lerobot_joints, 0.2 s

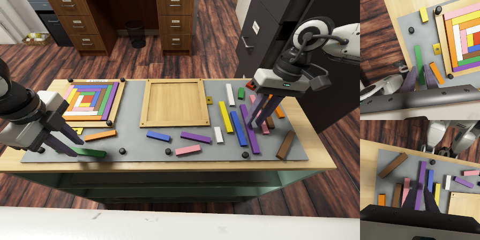R joints 97 50 -104 98 -74 82 -137, 436 -230 50, -17 13 -98, -3 99 14, 26. L joints 70 79 -73 132 85 -90 -43, 326 314 49, 0 0 -100, 100 -9 0, 27. Torso joints 304. Base. Head 2 55. Camera 142 2 462, 58 2 -82, 3 -100 0
{"right_j1.pos": 96.9, "right_j2.pos": 50.0, "right_j3.pos": -103.9, "right_j4.pos": 97.6, "right_j5.pos": -74.0, "right_j6.pos": 82.5, "right_j7.pos": -137.4, "right_grip.pos": 20, "left_j1.pos": 70.2, "left_j2.pos": 78.6, "left_j3.pos": -73.3, "left_j4.pos": 131.6, "left_j5.pos": 85.5, "left_j6.pos": -90.3, "left_j7.pos": -42.9, "left_grip.pos": 21, "t1.pos": 303.7, "forward.pos": 0.0, "left.pos": 0.0, "turn_left.pos": 0.0, "pan.pos": 1.7, "tilt.pos": 54.9}

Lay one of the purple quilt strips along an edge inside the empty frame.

{"right_j1.pos": 95.9, "right_j2.pos": 49.6, "right_j3.pos": -104.1, "right_j4.pos": 97.5, "right_j5.pos": -74.7, "right_j6.pos": 81.4, "right_j7.pos": -136.8, "right_grip.pos": 20, "left_j1.pos": 70.2, "left_j2.pos": 78.5, "left_j3.pos": -73.3, "left_j4.pos": 131.6, "left_j5.pos": 85.5, "left_j6.pos": -90.3, "left_j7.pos": -42.8, "left_grip.pos": 21, "t1.pos": 303.6, "forward.pos": 0.0, "left.pos": 0.0, "turn_left.pos": 0.0, "pan.pos": 1.7, "tilt.pos": 54.9}
